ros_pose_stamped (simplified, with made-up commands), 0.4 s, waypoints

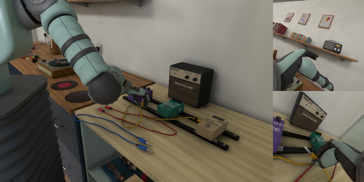R 192 -529 820, 16 -20 -97, -10 -98 18, 8, tips 13 28 105, 19 49 106, 4 49 105. L 483 70 1176, 12 -98 -14, -91 -5 -41, 81, tips 13 10 103, 18 -89 104, 3 -89 105. Camera -629 -482 1234, 92 -2 -39, -2 -100 0
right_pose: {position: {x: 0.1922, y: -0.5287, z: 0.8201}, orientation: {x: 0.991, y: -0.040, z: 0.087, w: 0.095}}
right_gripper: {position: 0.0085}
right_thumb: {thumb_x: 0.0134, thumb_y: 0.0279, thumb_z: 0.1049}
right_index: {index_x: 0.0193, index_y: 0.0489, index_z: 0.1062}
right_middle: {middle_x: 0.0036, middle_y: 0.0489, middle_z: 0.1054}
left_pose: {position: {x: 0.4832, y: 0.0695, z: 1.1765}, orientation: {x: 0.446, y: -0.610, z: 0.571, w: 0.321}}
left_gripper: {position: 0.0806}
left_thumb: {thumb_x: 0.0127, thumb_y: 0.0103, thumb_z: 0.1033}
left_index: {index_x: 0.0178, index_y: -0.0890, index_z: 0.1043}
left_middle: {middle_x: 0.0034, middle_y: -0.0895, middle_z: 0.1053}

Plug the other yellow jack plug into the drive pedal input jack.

right_pose: {position: {x: 0.2375, y: -0.5587, z: 0.8123}, orientation: {x: 0.971, y: 0.181, z: 0.076, w: 0.135}}
right_gripper: {position: 0.0000}
right_thumb: {thumb_x: 0.0158, thumb_y: 0.0469, thumb_z: 0.0978}
right_index: {index_x: 0.0172, index_y: 0.0360, index_z: 0.1010}
right_middle: {middle_x: 0.0039, middle_y: 0.0421, middle_z: 0.1025}
left_pose: {position: {x: 0.4832, y: 0.0694, z: 1.1765}, orientation: {x: 0.445, y: -0.610, z: 0.571, w: 0.321}}
